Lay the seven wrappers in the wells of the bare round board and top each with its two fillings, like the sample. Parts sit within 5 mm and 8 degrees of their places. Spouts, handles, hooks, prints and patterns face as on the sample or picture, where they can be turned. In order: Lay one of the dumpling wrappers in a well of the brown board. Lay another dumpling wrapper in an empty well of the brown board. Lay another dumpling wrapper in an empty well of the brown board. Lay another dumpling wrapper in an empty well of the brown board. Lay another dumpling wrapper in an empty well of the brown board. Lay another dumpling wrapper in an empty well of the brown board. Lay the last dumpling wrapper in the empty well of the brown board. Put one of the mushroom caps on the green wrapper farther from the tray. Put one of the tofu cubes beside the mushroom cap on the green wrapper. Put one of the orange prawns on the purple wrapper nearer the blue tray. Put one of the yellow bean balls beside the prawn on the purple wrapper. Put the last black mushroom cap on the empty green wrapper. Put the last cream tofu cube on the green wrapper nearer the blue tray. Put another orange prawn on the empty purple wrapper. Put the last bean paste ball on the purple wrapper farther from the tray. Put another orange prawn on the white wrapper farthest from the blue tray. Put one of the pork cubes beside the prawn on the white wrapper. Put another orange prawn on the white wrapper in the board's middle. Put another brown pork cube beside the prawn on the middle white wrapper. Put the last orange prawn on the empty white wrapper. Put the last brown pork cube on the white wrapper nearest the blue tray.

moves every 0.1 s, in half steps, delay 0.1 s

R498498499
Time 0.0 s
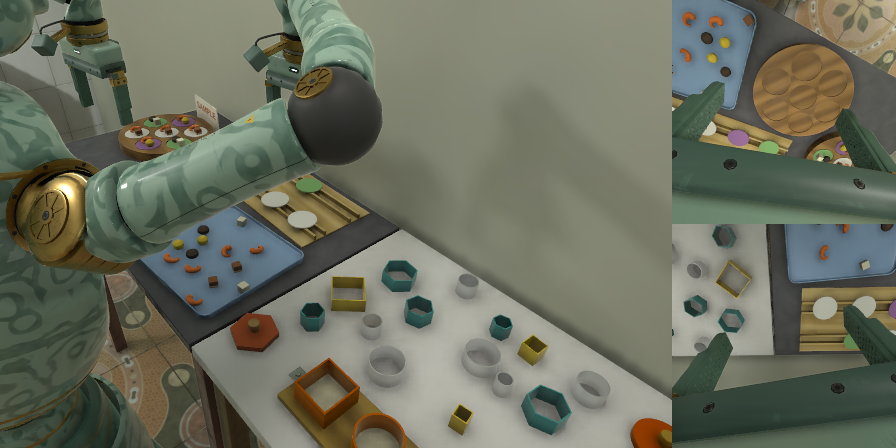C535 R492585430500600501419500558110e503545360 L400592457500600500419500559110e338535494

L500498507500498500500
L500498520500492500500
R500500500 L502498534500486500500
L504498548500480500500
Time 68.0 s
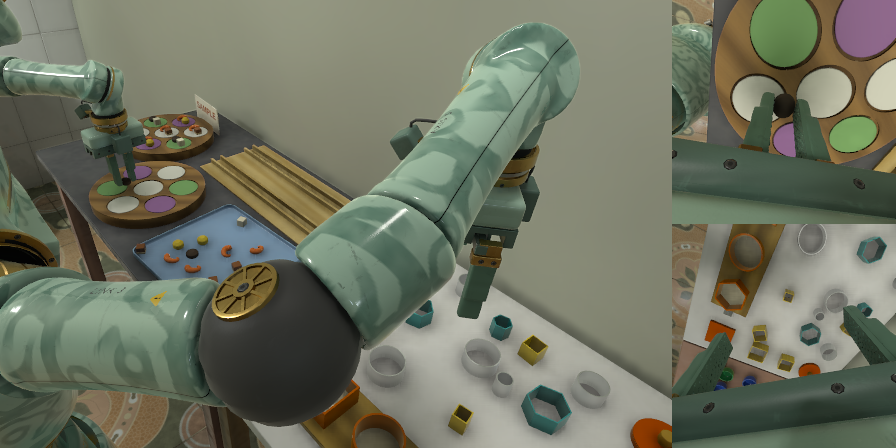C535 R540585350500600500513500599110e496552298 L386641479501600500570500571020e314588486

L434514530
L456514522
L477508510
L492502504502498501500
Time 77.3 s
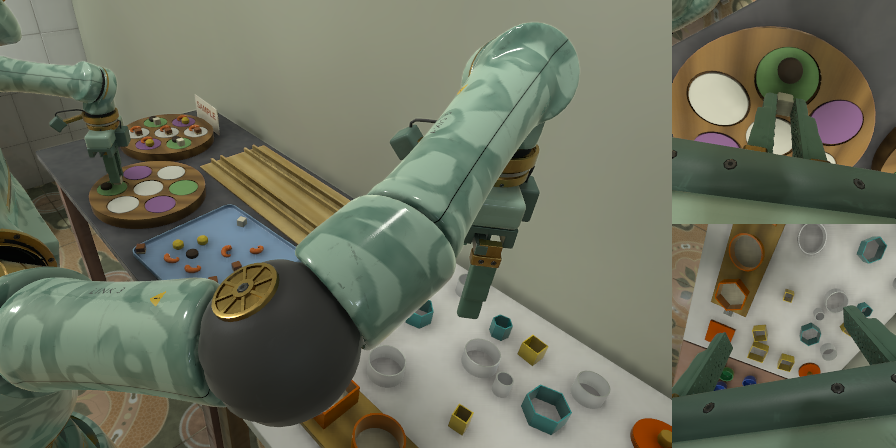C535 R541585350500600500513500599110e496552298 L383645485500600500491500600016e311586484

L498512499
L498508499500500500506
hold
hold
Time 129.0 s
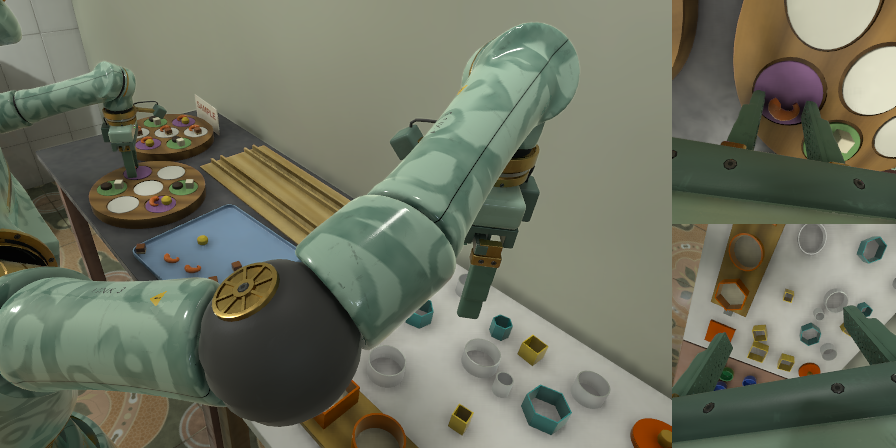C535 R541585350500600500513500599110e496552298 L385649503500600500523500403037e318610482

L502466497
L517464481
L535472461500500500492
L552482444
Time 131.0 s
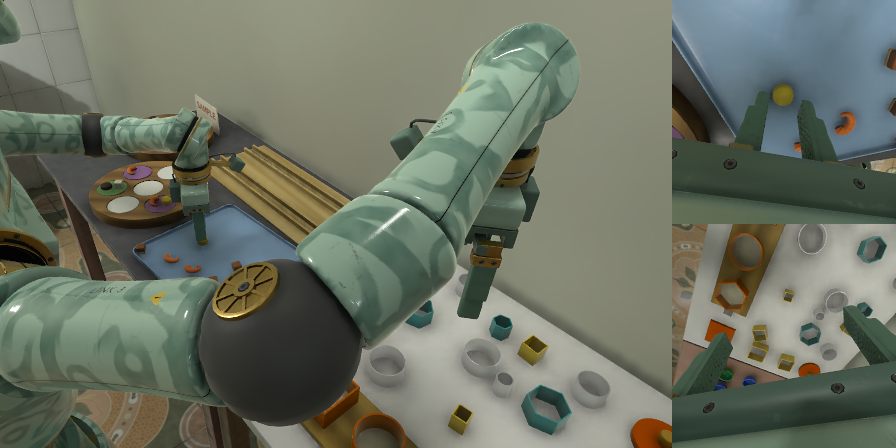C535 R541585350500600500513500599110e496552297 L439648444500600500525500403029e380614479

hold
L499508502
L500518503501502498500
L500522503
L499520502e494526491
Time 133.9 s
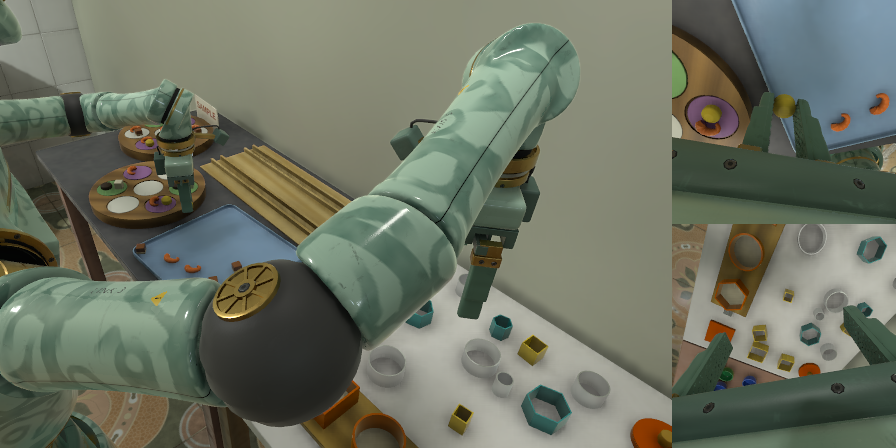C535 R541585350500600500513500599110e496552297 L427640460501600500525500403021e361606489

L425500589
L425500589
L425500589
L425502589500498500500e417502490
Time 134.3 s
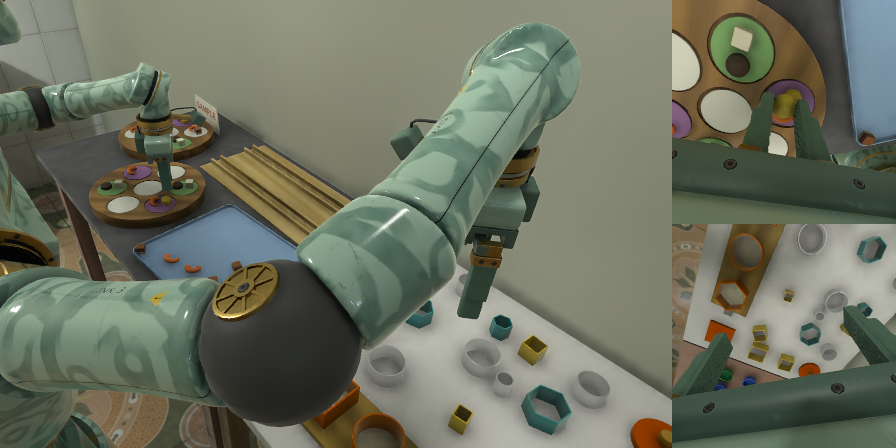C535 R541585350500600500513500599110e496552297 L411640479500600500525500403021e340605490

L427502586
L433506578
L444510568
L457512550502498501500
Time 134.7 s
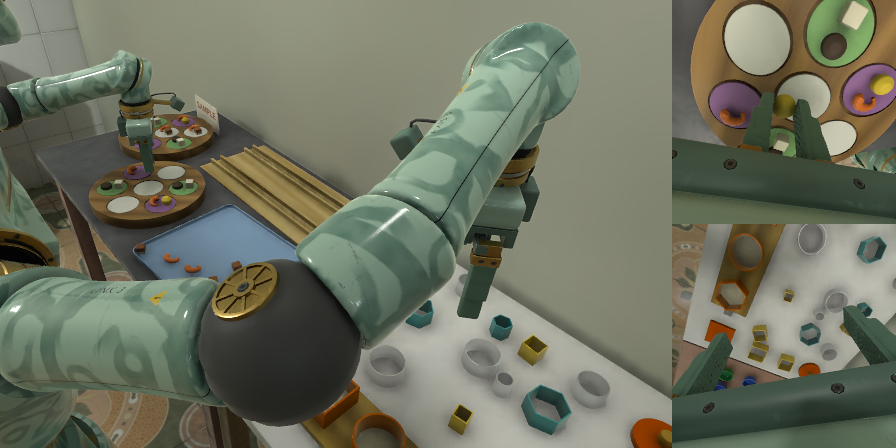C535 R540585350500600500513500599110e496552297 L397641497501600499526499403021e326605487

L472512534
L485508516
hold
hold
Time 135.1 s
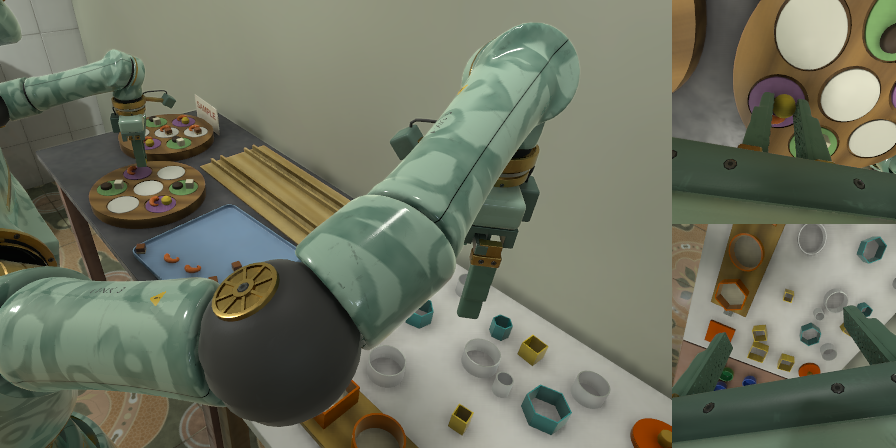C535 R541585350500600500513500599110e496552297 L391643503500600500527500404021e323605486

hold
L501508498500502500500
L501516498500504500500
L501518498
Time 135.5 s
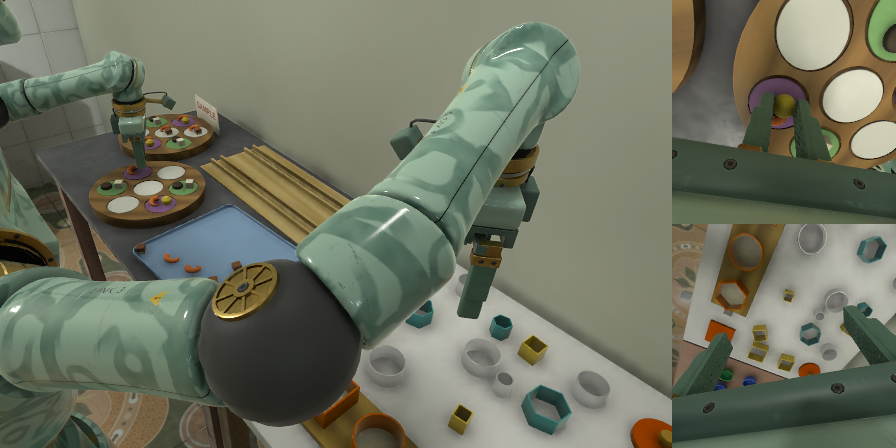C535 R541585350500600500513500599110e496552297 L392645503500600500526500403021e323606486

L500516500
L500514500
L500508500501500498507
hold
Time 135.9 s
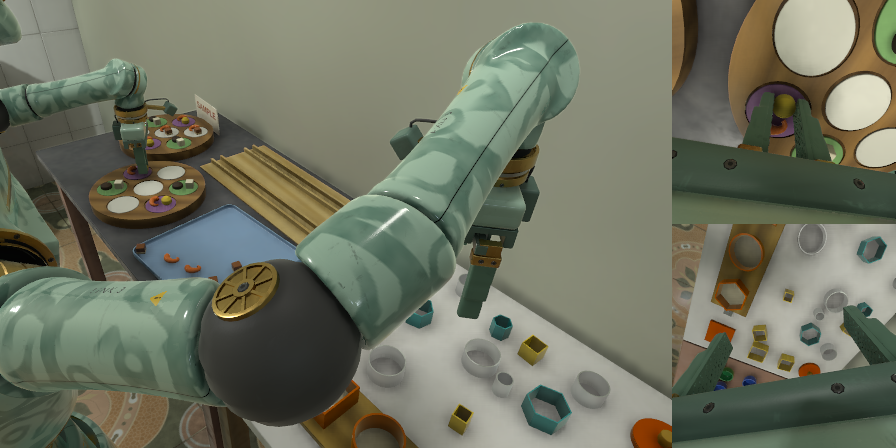C535 R541585350500600500513500599110e496552297 L392648503500600500525500403028e323608485

L498500499500500500500
hold
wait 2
L500484497
L502468494500498500500
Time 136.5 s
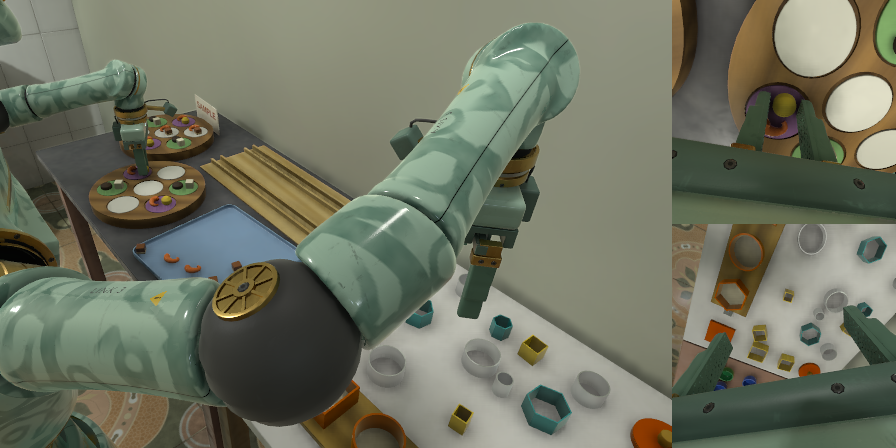C535 R541585350500600500513500599110e496552297 L392648503500600500525500403028e323607486

L513468477500492500500
L528476453500484500509
L542486431500470500500
L550494418499458502500
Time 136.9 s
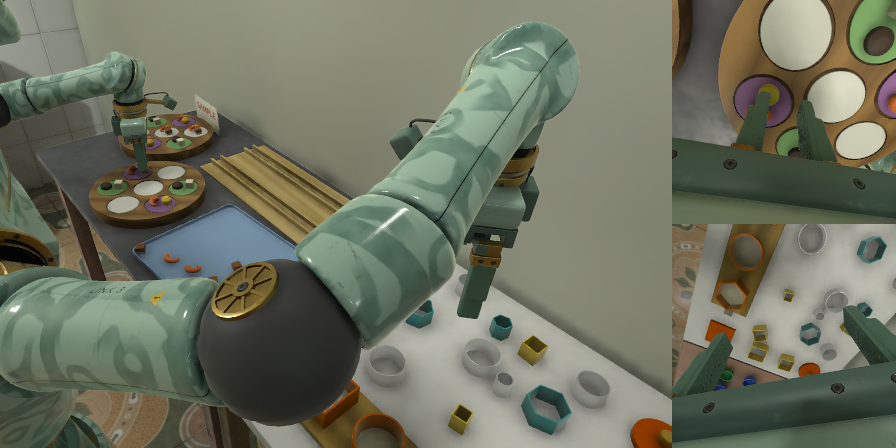C535 R540585350500600500513500599110e496552297 L396642496500600500534500406037e327604488

L555498408499448502500
L558498404500442500500
L561498400500438500500
L561498400498436499500e585498507
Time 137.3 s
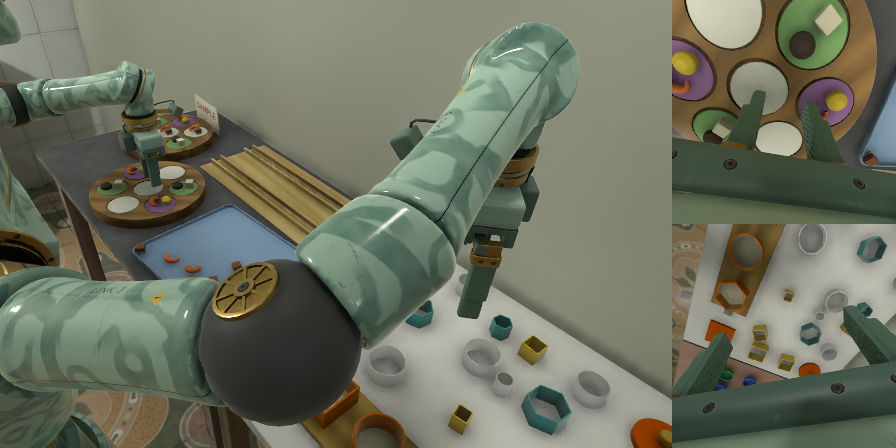C535 R541585350500600500513500599110e496552298 L408642476500600501568501426037e342603491

L559498399498436499500e592496502
L559498399498438499500
L561498400500438500500
L561500400500436500500
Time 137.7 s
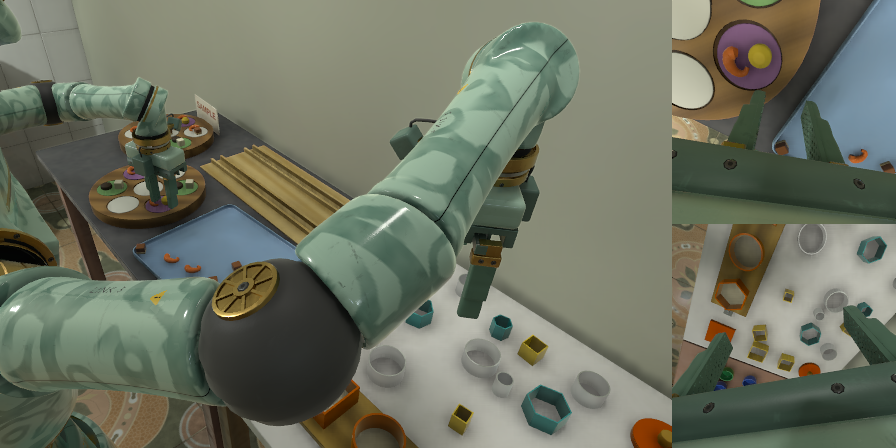C535 R541585350500600500513500599110e496552298 L421642454500600500594500465037e363600490

L561500400498436499500
L558502404498438499500e602484465
L551512413498442499500e589496459
L544524425500448497500e570504460
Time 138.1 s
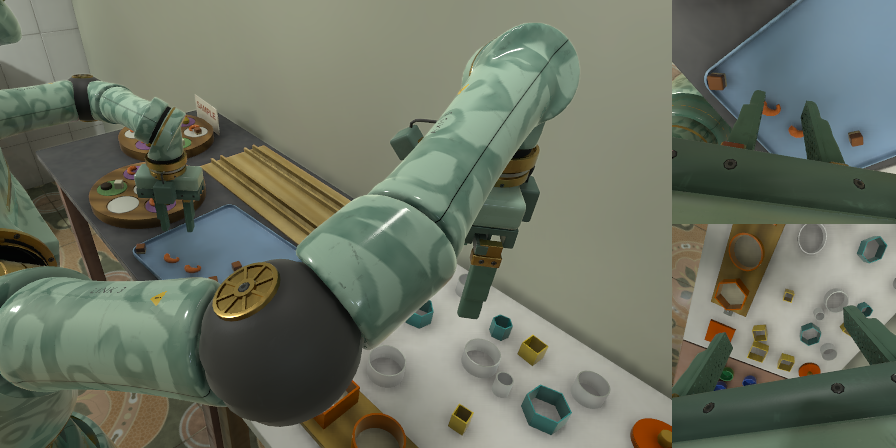C535 R541585350500600500513500599110e496552297 L433643434499600501600500510037e385596483

L532528449500460497500e549510469
L520524467498474499500e529514479
L509514484498486499500
hold
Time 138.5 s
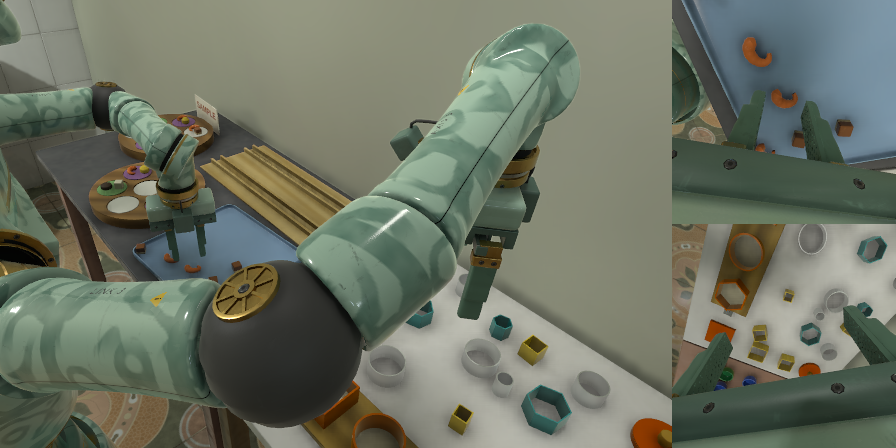C535 R541585350500600500513500599110e496552297 L439648424500600501594500535037e393598478

hold
hold
L500512500500502500500
L499524502499504502500
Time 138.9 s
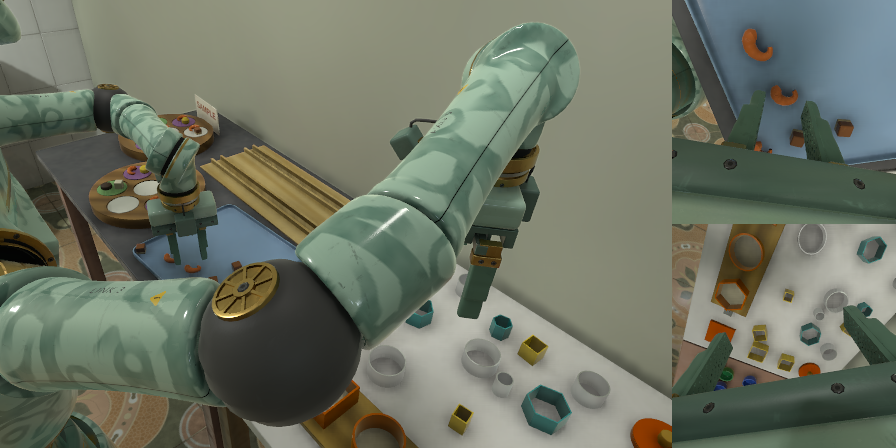C535 R541585350500600500513500599110e496552297 L439648423500600500593500536037e392599478

L499526502
L499522502
L500516500
L500510500
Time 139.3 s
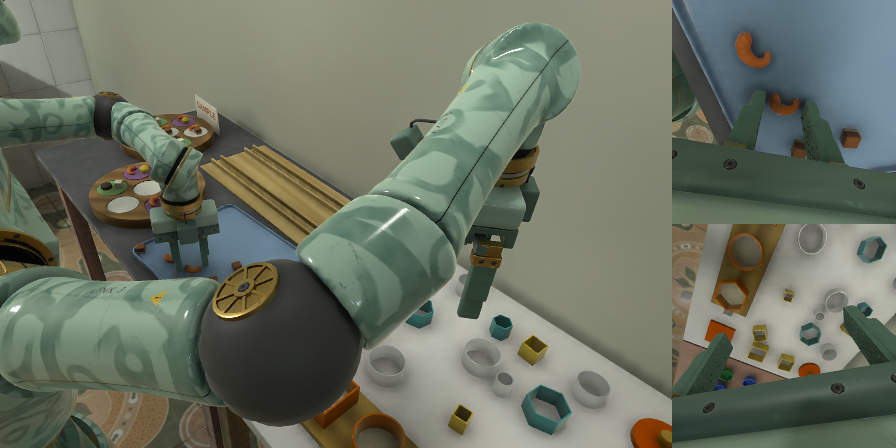C535 R541585350500600500513500599110e496552297 L439654424499600500594501535037e391603477

hold
hold
L498500499501500498497
hold
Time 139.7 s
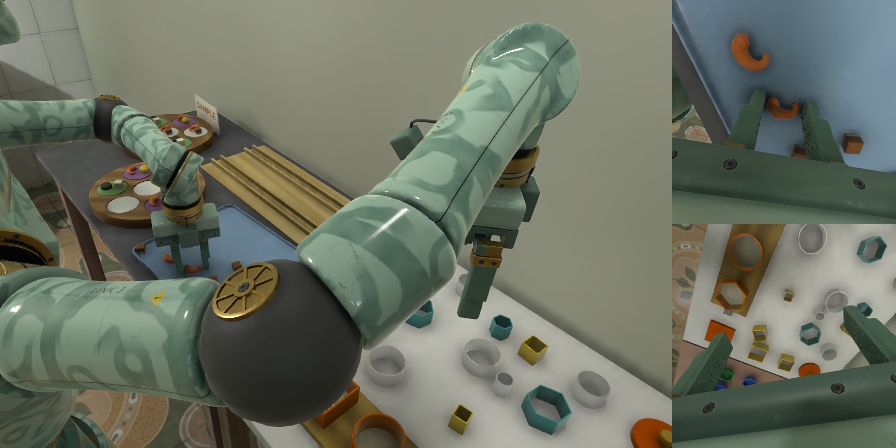C535 R541585350500600500513500599110e496552297 L439655424500600500594500535037e391603477

L500500500500500500497
L500498500
L498498499500500500497
hold
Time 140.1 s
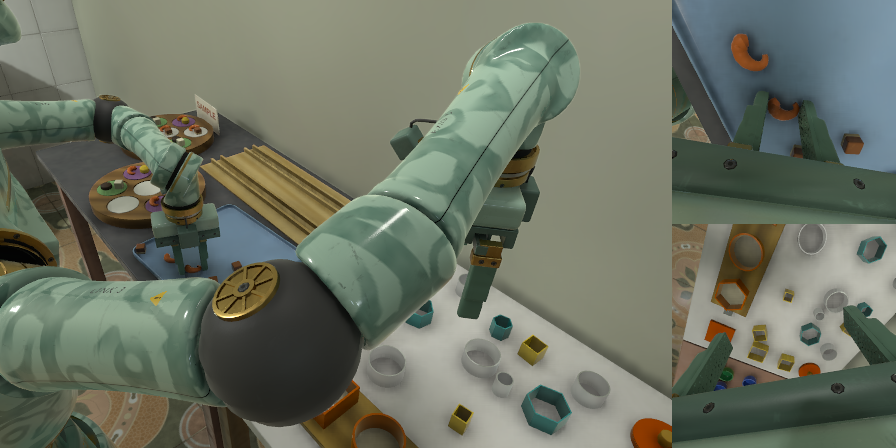C535 R541585350500600500513500599110e496552297 L439655424500600500594500535030e391603477

hold
hold
L500484500
L499466502
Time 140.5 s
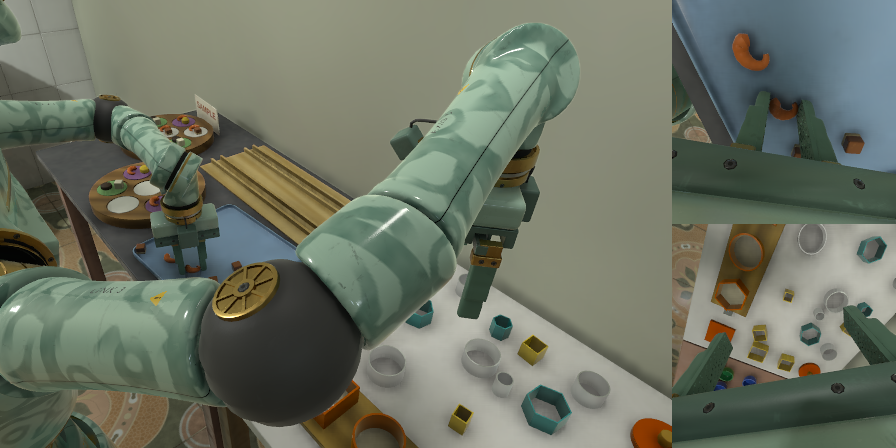C535 R541585350500600500513500599110e496552297 L439655424500600500594500535028e391602477

L496448509498508499500
L490442520498516499500
L479452547500530500500e462480527
L467468576500542500500e435500536
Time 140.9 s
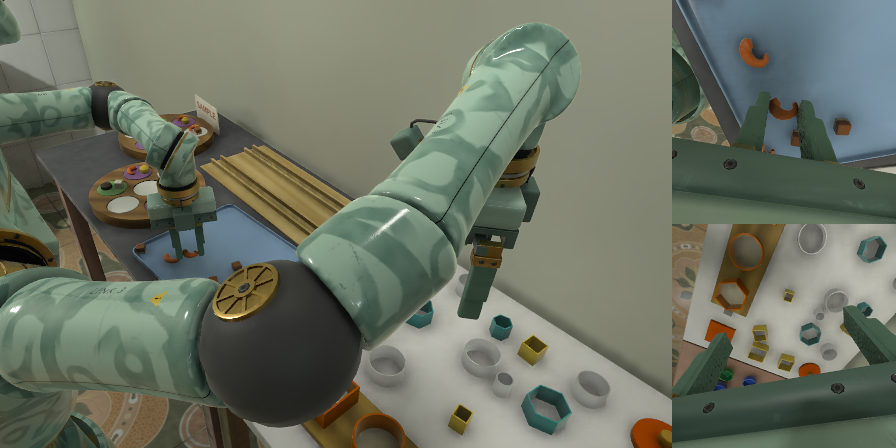C535 R541585350500600500513500599110e496552297 L438644427501600500596499526028e388595482

L457484593499554502500e417514540
L453496602499560502500e409522534
L453500605502562501500e406526524
L453500605503564500500
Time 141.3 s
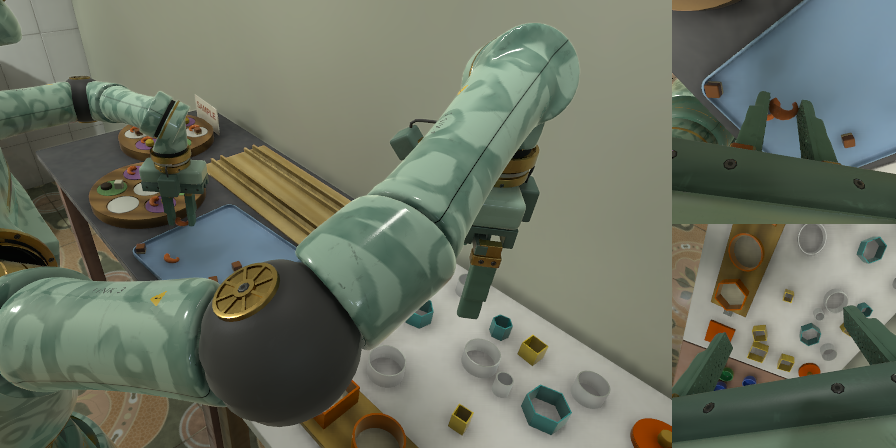C535 R541585350500600500513500599110e496552297 L429641448500600499599500486028e368600489

L453502605500564500500
L454502606500564500500
L454502606500564500500
L453500605503564500500
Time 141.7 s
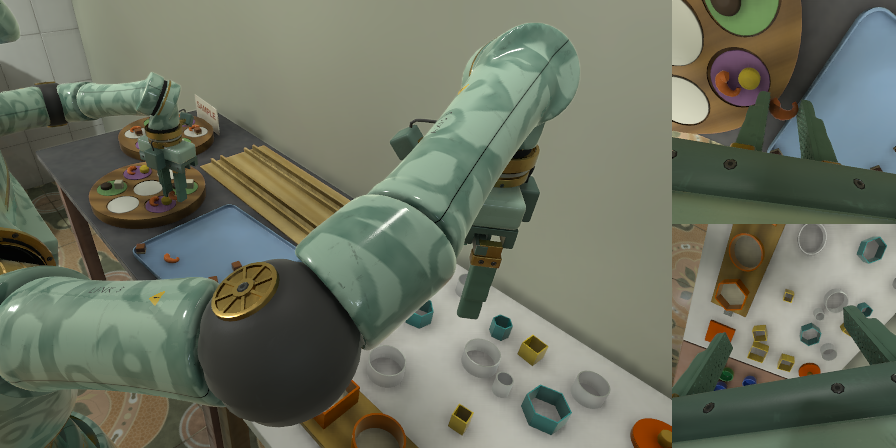C535 R541585350500600500513500599110e496552297 L420641470500600499581499442028e350604490

L453500605503564500500e445520493
L454502603500562500500e456522492
L457508593500558500500e467522490
L465512579501552498500
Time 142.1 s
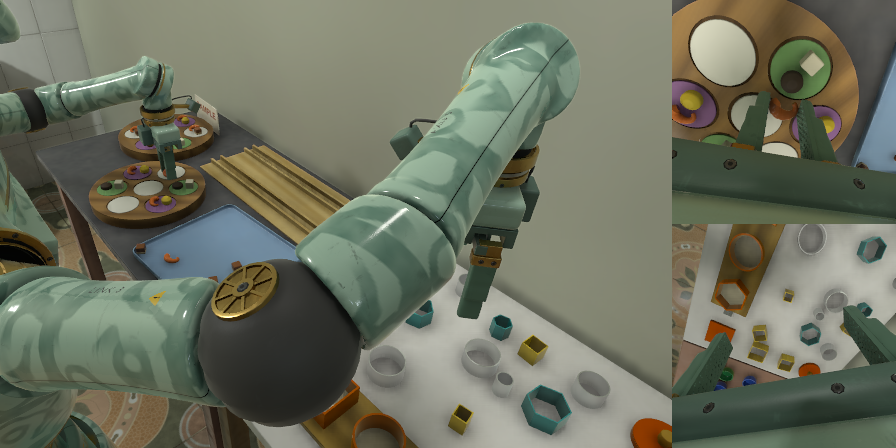C535 R541585350500600500513500599110e496552297 L410641493500600499546499411028e340608489

L472514559503540500500
L483514539502526501500
L493508520502514501500
hold
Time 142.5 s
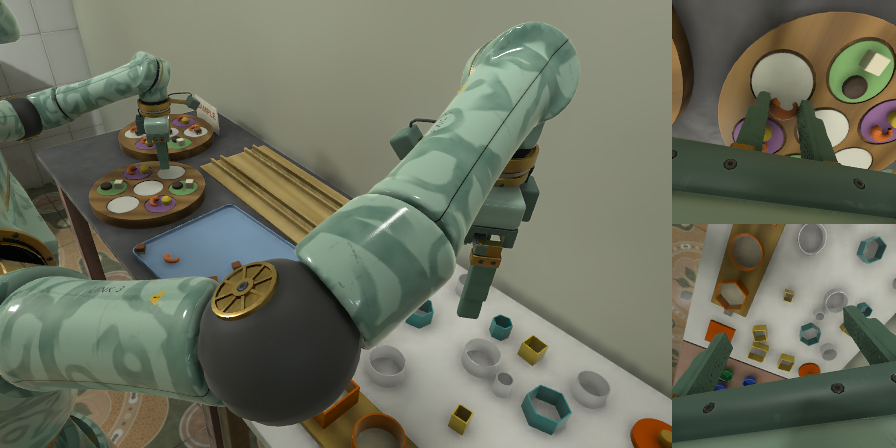C535 R541585350500600500513500599110e496552297 L405644505500600499522499402028e339611488

hold
hold
hold
L500508500
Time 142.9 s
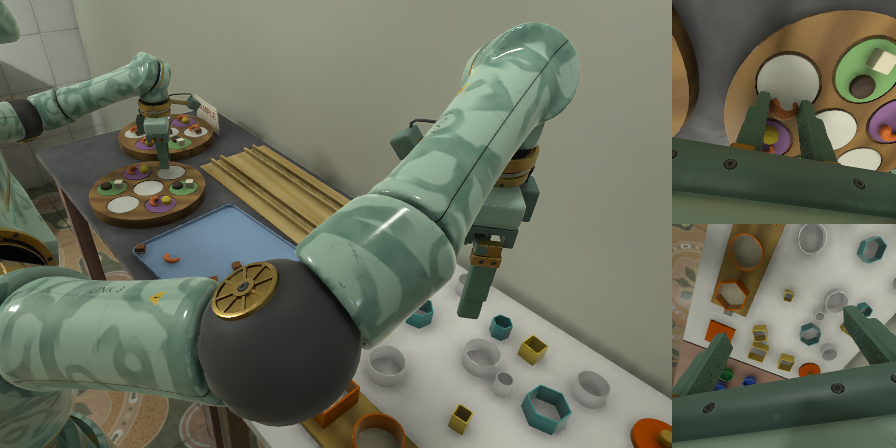C535 R541585350500600500513500599110e496552297 L405644505500600500521500402028e339611487

L500516500501502498500
L500520500
L500518500500502500500
L501512498
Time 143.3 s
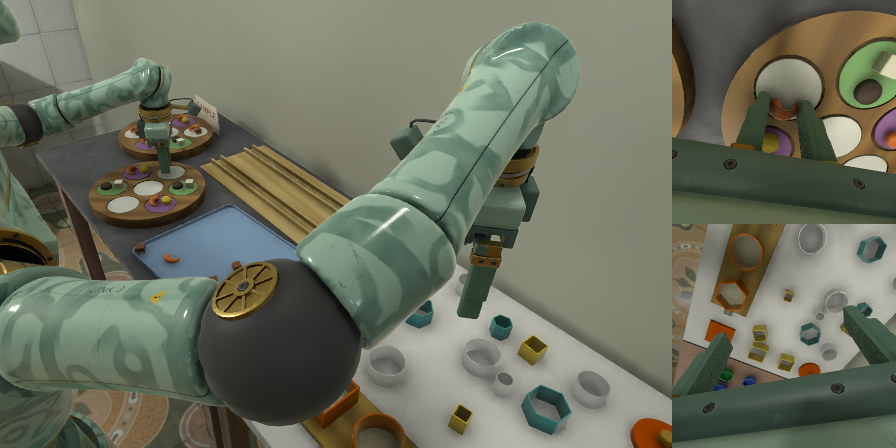C535 R541585350500600500513500599110e496552297 L405648505500600500520500402028e339614486

L500508497500500500509
hold
hold
hold
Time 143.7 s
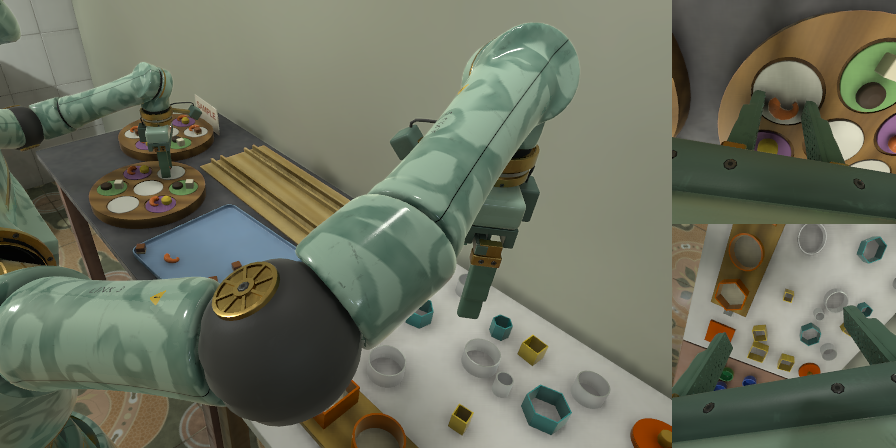C535 R541585350500600500513500599110e496552297 L405649505500600500520500402037e339615486

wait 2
L499482502
L502466497
L515464477
L531470456500498500485
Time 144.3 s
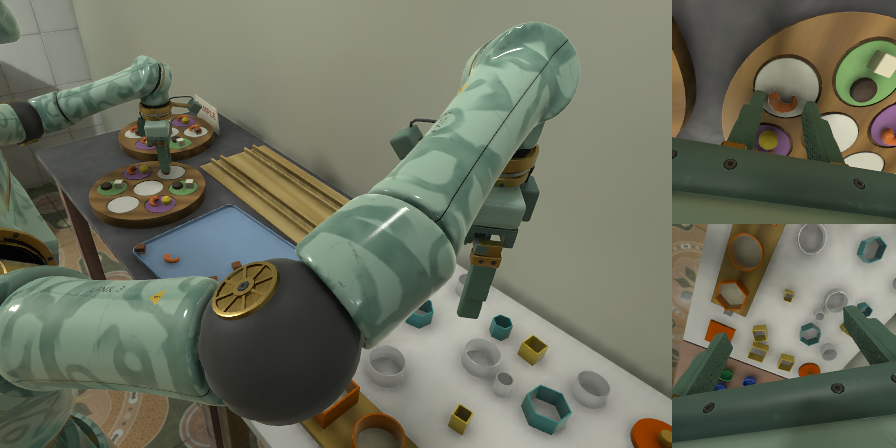C535 R540585350500600500513500599110e496552297 L406644503500600500520500402037e339611488

L546480432500494500500
L557492418500492500500
L565498408500490500500e562500502
L568498401498488499500e572502497
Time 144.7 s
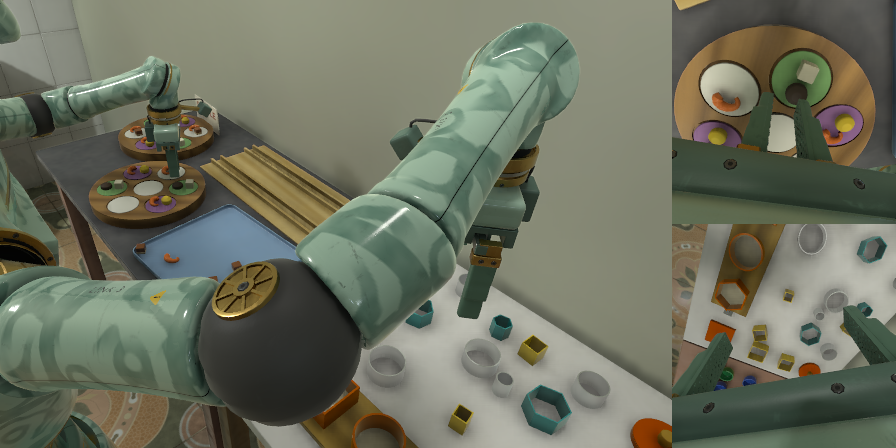C535 R541585350500600500513500599110e496552297 L418642486500600501525501403022e350609489

L569498399498488499500e579498495
L568498401500488500500e584494491
L568498401500488500500e589492485
L569496399498488499500e594490476
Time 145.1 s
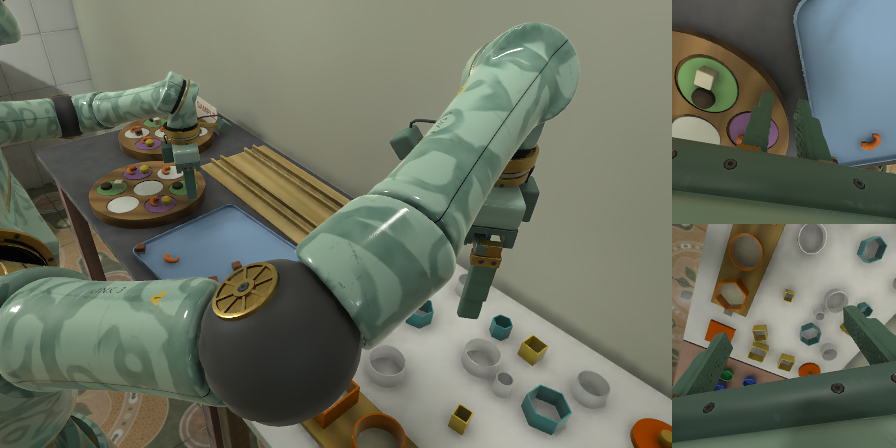C535 R541585350500600500513500599110e496552298 L433642464500600500534500406022e368608487

L569498399498488499500e593492467
L569498399498488499500e594494459
L568500401500488500500e594494453
L568502404500488500500e588496447
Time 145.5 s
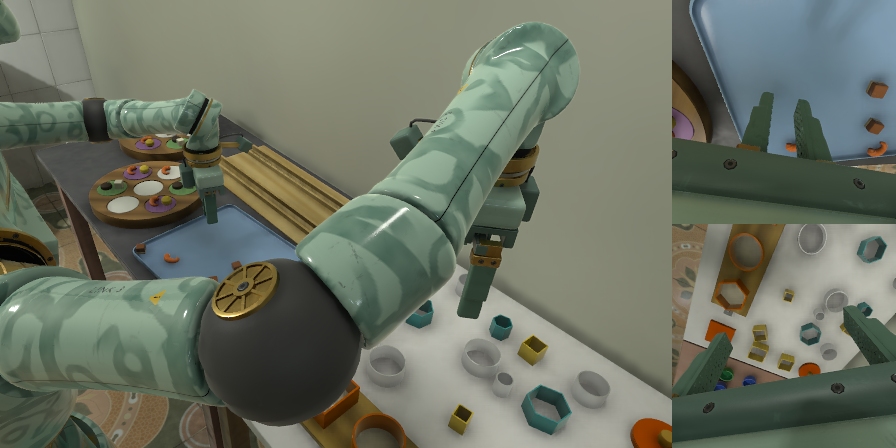C535 R541585350500600500513500599110e496552297 L448642443499600500542500409022e388606478

L562512412500490497500
L550522425500490497500
L534528448498492499500
L521528469498496499500
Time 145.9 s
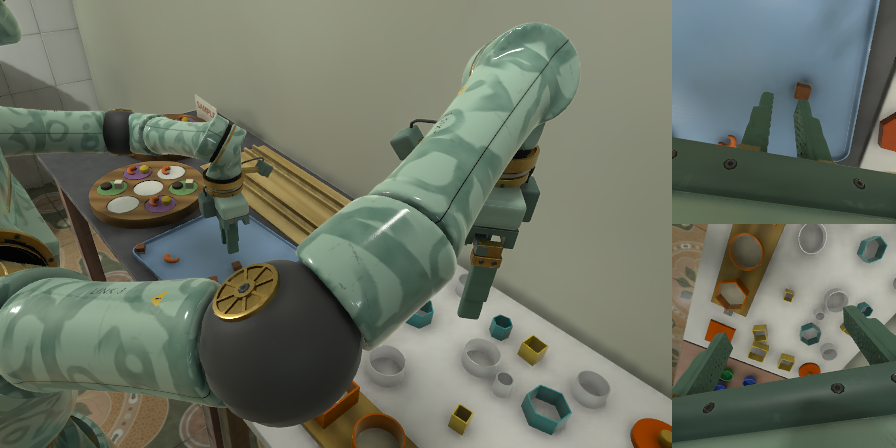C535 R541585350500600500513500599110e496552298 L459646427499600500549501413022e402607467

L511518486
hold
hold
hold
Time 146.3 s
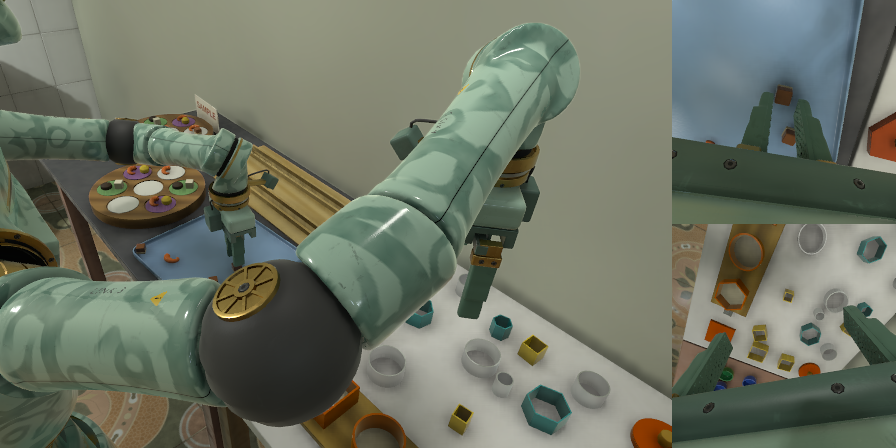C535 R541585350500600500513500599110e496552297 L460648425500600500549500413022e403609465

hold
L500508500
L500516500500498500500
L499518502
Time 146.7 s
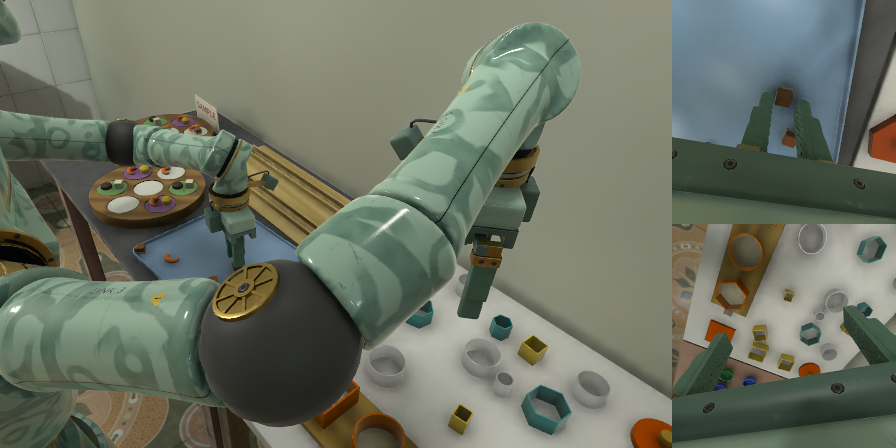C535 R541585350500600500513500599110e496552297 L460650425500600500550500413022e402611465

L497518500
L498514499
L500508500
hold
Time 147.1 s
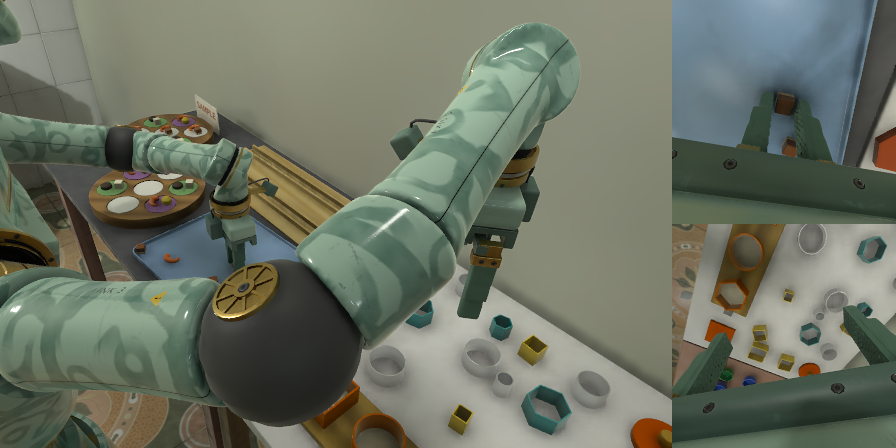C535 R541585350500600500513500599110e496552297 L460653425500600500550500413022e401613464

L498500499
L498498499500500500497
L498500499500500500496
hold
L498498499500500500497
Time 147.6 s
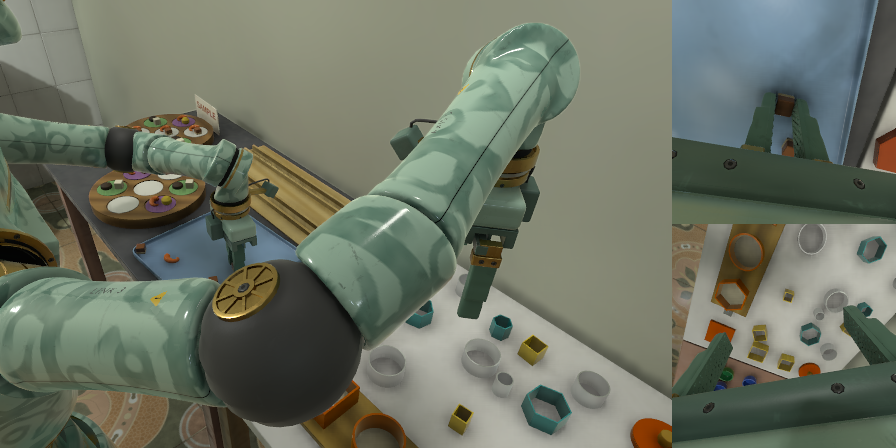C535 R541585350500600500513500599110e496552297 L460653425500600500550500413018e401613464

L500498500
hold
hold
hold
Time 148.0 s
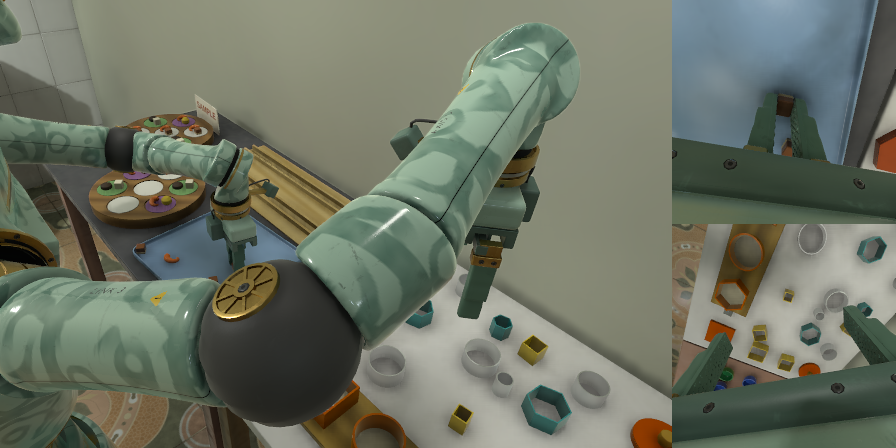C535 R541585350500600500513500599110e496552297 L460653425500600500550500413015e401613464

L498482499
L497462500
L493446510500502500500
L485440523500504500500e493460525
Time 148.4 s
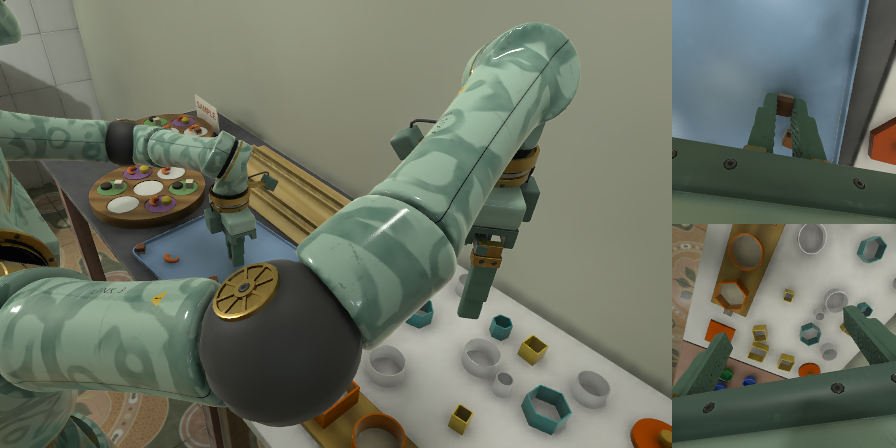C535 R541585350500600500513500599110e496552297 L460646426500600500550500413015e402607466

L468452549500508500500
L453470575500512500500
L441486594500514500500
L435496602500514500500
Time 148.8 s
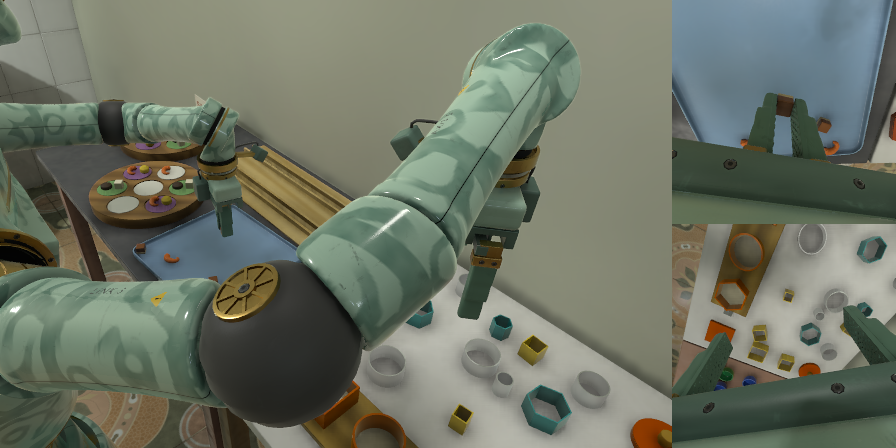C535 R541585350500600500513500599110e496552297 L451639441501600500543500410015e391603477

L434500603499516502500e412516546
L434500603499516502500e412516536
L434502603502516501500e411512531
L433502605502516501500e411496531
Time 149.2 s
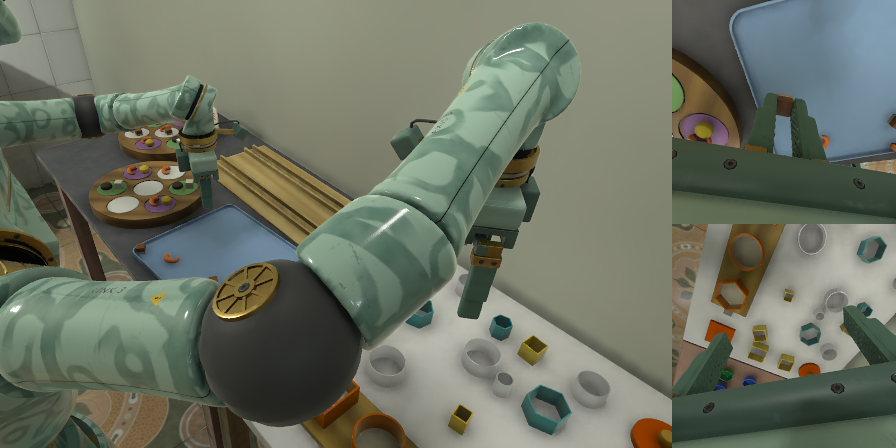C535 R541585350500600500513500599110e496552297 L437639463501600500532500405015e372606486

L434502603500516500500
L434500603500514500500
L434500603502514501500
L437500600502516501500
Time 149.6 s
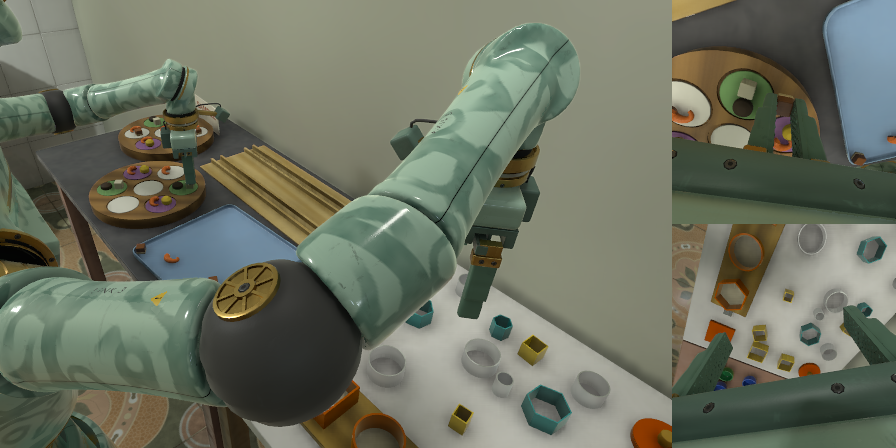C535 R541585350500600500513500599110e496552297 L423639485501600500521500402015e354606490

L441504591500514500500
L448510578500512500500
L461514558502510501500
L474514538502506501500e488518493
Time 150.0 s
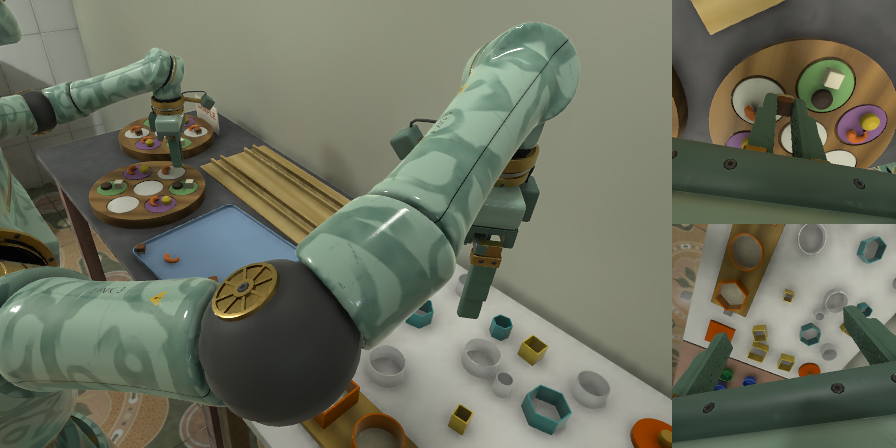C535 R540585350500600500513500599110e496552297 L413641502500600499511499401015e345608489

L488508519
hold
hold
hold
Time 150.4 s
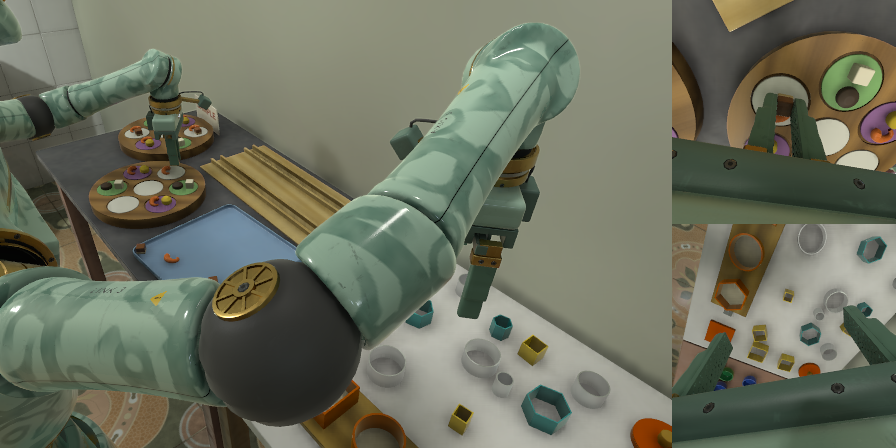C535 R541585350500600500513500599110e496552297 L411642505500600500510500401015e344610489

hold
L500508500500504500500
L500518500
L500520500500502500500
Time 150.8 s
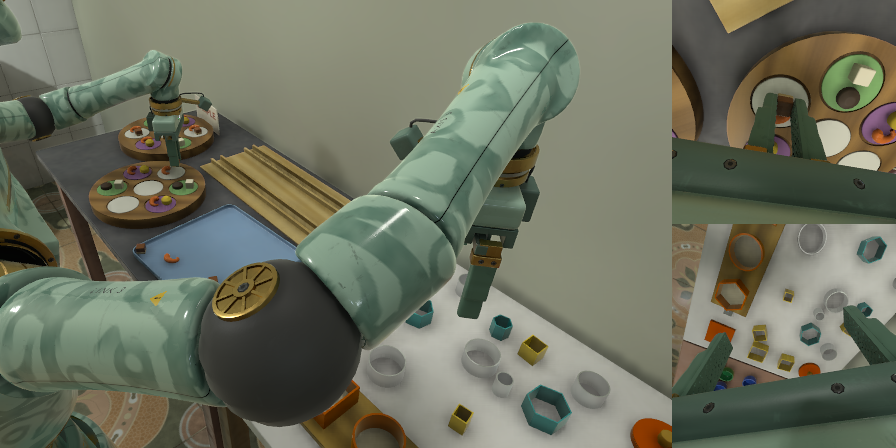C535 R541585350500600500513500599110e496552297 L411644505500600500509500400015e345611488

L498518499
L498512499
L498508499500500500506
hold
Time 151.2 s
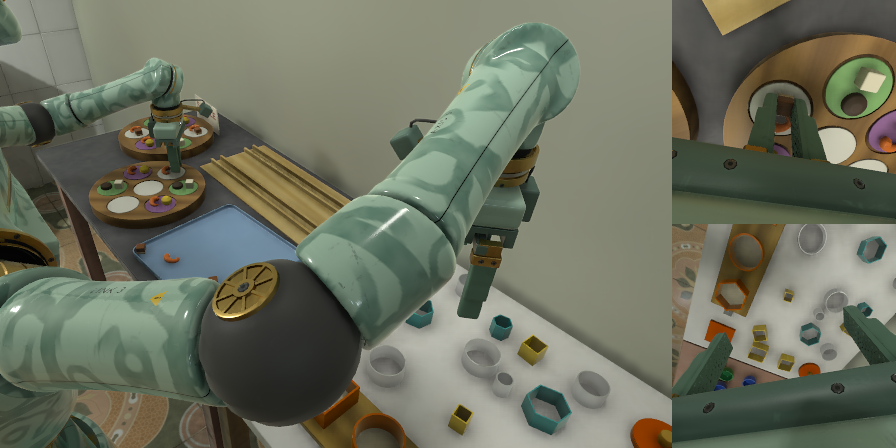C535 R541585350500600500513500599110e496552297 L411647505500600500508500400021e344613487

L500500500
hold
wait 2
L500482497
L502466491
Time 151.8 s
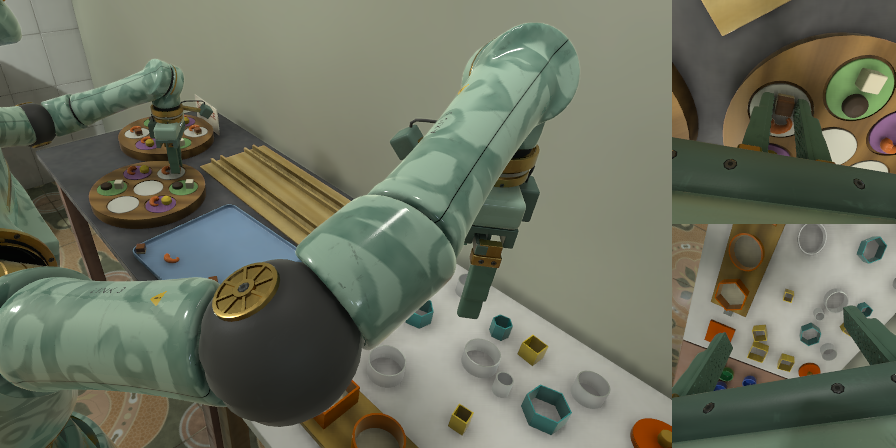C535 R541585350500600500513500599110e496552297 L411646505500600500508500400021e345613488

L507470465500492500500
L514482435500484500515
L519492412500470500500
L523498394500458500500
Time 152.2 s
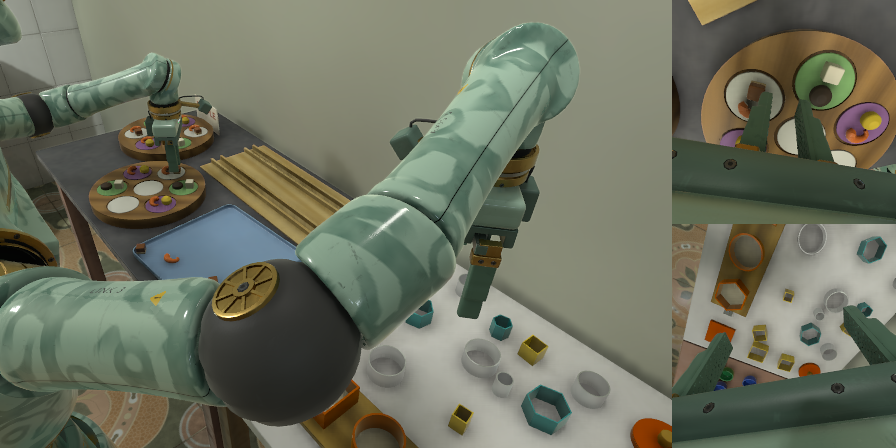C535 R541585350500600500513500599110e496552297 L414642493500600500521500402036e345608489

L525500381500448500500
L527498375500440500500
L528498373500438500500e559484502
L530498372498438499500e572486497
